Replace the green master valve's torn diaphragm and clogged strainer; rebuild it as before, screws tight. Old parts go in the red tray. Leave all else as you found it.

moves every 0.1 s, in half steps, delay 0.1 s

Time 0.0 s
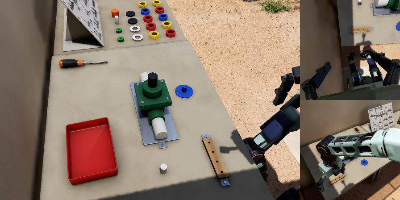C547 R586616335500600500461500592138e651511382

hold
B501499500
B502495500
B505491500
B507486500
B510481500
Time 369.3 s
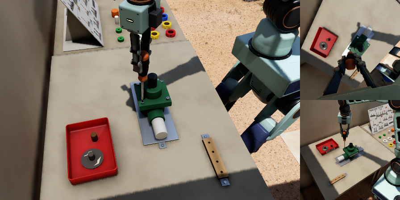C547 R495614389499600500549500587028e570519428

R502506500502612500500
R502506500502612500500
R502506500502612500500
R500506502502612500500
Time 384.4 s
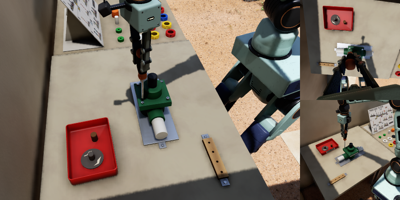C547 R495613389500600501439499579028e568520431

R500500500498388498500
R502498498498390500500
R502498500500388500500
R502500500500388500500
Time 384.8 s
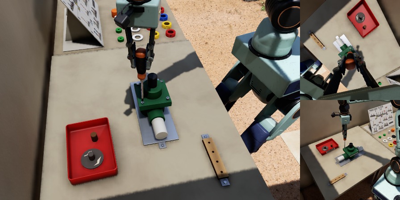C547 R495613389500600500402500518028e566520435

R502500500500390500500
R502500502500390500500e487508526
R502500502500388500500
R500500502498396498500
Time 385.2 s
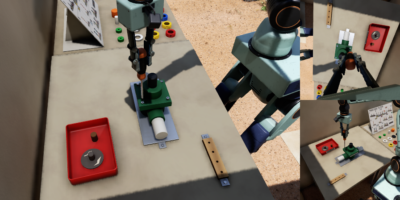C547 R495613389499600501427500431028e563522440

R500498500500434498500
R500500500500476500500
hold
hold
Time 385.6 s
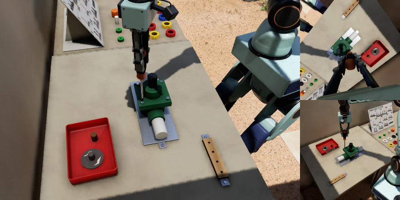C547 R495613389500600500470500405028e561523443

R500508500
R500514500500508500500
R498512500500542500500
R498506500500580500500
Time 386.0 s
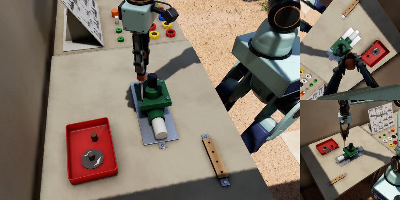C547 R495614389500600500467500405028e561523443

R498506498502598500500
R498504498502602500500
R500504500500602500500
R498504502500602500500
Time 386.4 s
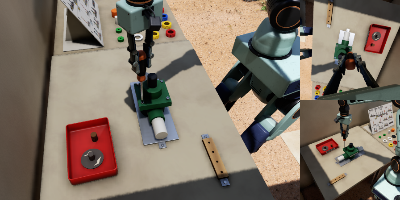C547 R495615389500600500417500445028e563522438

R498504500502602500500
R498504500502602500500e504498485
R500504500502604500500
R498504502500602500500
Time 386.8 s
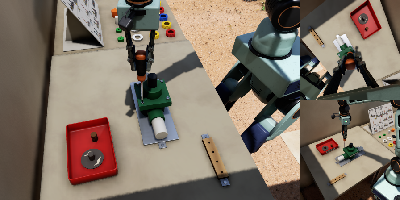C547 R495615389500600500402500518028e565521435

R498504502502602500500
R500504502502594500500
R500504502502560500500
R500504502500522500500
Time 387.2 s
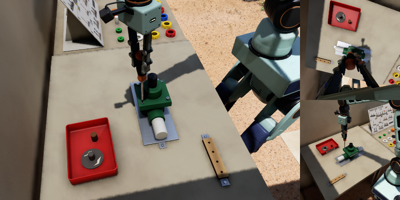C547 R494615389500600500439500579028e567520431

hold
hold
R500504502502544500500
R500504502502586500500
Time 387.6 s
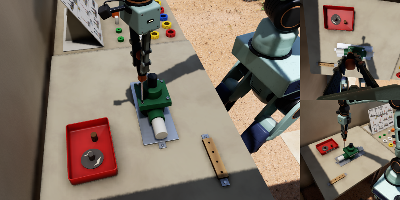C547 R494615389500600500447500585028e567520431

R500504502502600500500
R500504502500596500500
R500504502500564500500
hold
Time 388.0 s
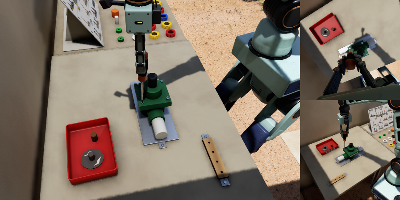C547 R494615389500600500501500600028e569519428

R500504502502508500500
hold
hold
R500504502500496500500
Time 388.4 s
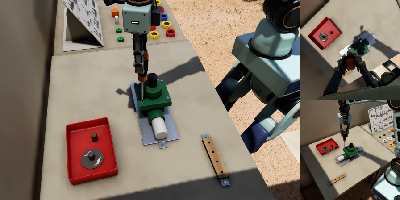C547 R495615389499600500519500598028e569519428

R500504500500488500500
R500496500502488500500
R500486500502488500500
R502484498500458500500
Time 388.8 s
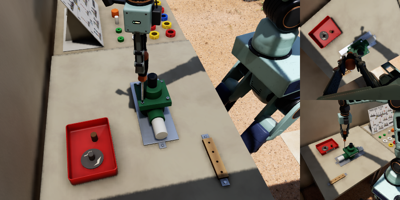C547 R495614389499600500513500599028e569519428

R507490495500422498500e496500515
R513496492500406498500e498500516
R521496489500402500500e506496513
R529494488500402500500
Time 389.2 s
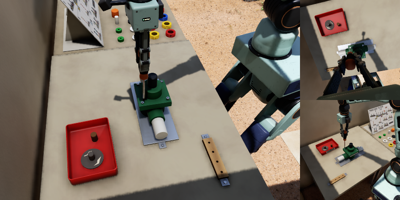C547 R496612388500600500466500594028e569519430

R533496492500402500500
R538498495500402498500
R540496501500402498500
R541496507500402498500
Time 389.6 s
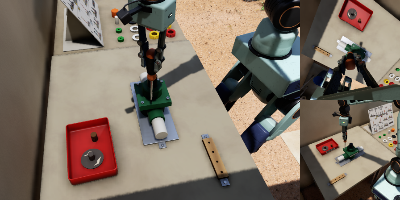C547 R503612387500600500411500546028e573517433

R540498511500402500500
R534498516500402500500
R530500518500400498500
R525500521500400498500
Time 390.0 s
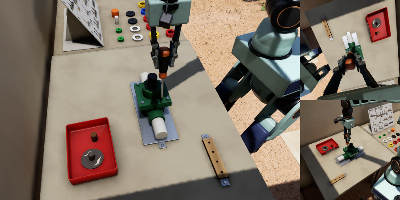C547 R511611389499600500403499475028e581514435

R521502520500402498500
R514502514500402500500
R507502509500408500500
R502500504500442500500
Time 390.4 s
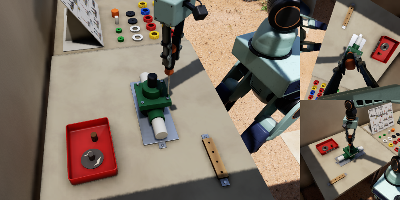C547 R516612393500600500445500416028e586512436

R500500502500480500500
R500500500500496500500
hold
hold
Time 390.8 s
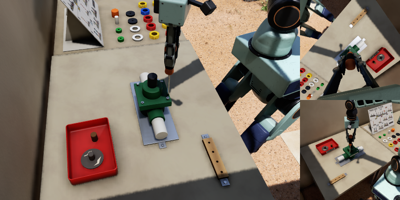C547 R516612393500600500469500405028e586512437

R500510502
R500518502500508500500
R500514500500546500500
R500506500500588500500
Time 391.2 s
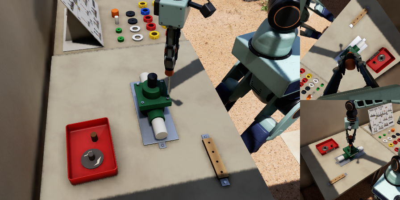C547 R516614393500600500467500406028e586513437

R498506500502610500500
R498506500502614500500
R498506500502612500500
R500508500500614500500
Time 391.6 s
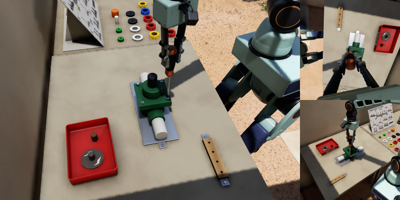C547 R516614393500600500413500451028e586512435

R498508502502614500500
R498508502502612500500e496502500
R498506502502612500500e496502500
R498506502500612500500
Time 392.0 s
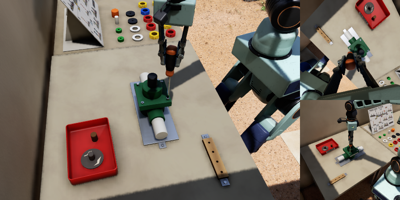C547 R516614393500600500403500522028e586512434

R500506502502614500500
R500506502502612502500
R500506502502612502500
R500506504502612500500
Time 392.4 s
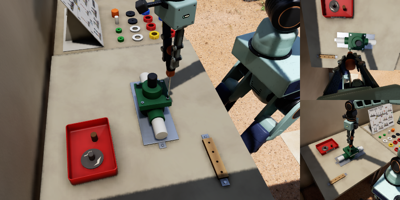C547 R516614393500600500451500587028e587512433

R500506504502614500500
R500506502502614500500
R500506502502612500500
R500506502502612500500
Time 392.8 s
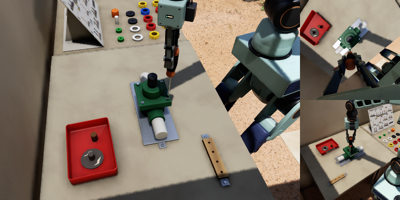C547 R516614394500600499542500591028e588512432

R502506502502614500500
R502506502504612500500
R502506502502614500500
R502506502502612500500
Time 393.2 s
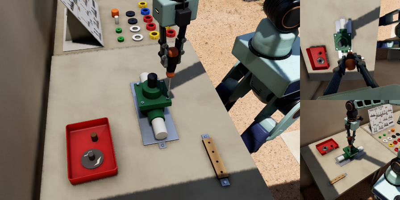C547 R516614394500600499595500530028e588512431

R502506500502612500500
R500506500502606500500
R500506502502566498500
hold
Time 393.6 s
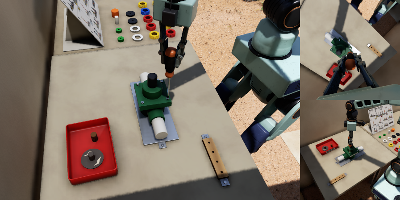C547 R516614393499600500588500452028e589512430

R502506502502506500500
hold
hold
R500498502
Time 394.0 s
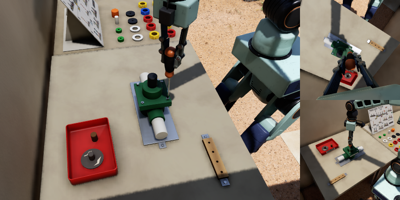C547 R516614393499600500582500442028e589512430

R500490502502492498500
R500488502502452500500
R500492500500412500500
R500498500500392498500
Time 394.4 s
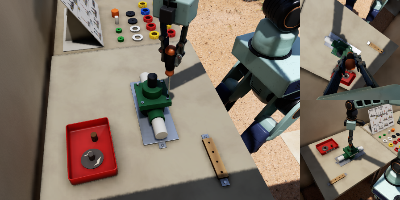C547 R516613394500600500589500455028e589512430

R498500500500390498500e493500509
R498500500498390500500
R498500502498390500500
R500500500500388498500
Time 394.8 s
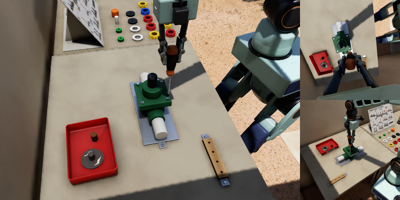C547 R516612394500600500594500534028e589512432

R500500498500388498500
R500500498500390498500
R500498500500390500500
R500498500498388500500
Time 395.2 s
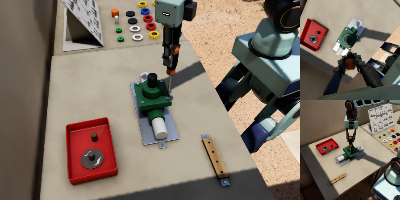C547 R516612394501600501539499592028e588512432

R500500500500388500500
R498500500500388500500
R500500498500388498500
R500500498500390498500
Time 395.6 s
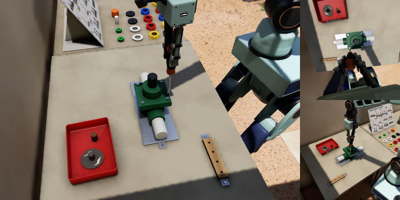C547 R516612394500600501457499590028e588512433

R500500500500388500500
R500500500498388500500
R502498500500386500500e497500510
R502500498500388500500
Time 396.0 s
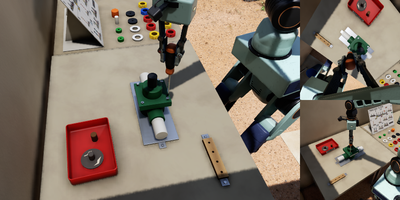C547 R516612394500600501408500539028e587512433

R502500500500388500500
R502500500500390498500
R500498500500388500500
R500498500498388500500
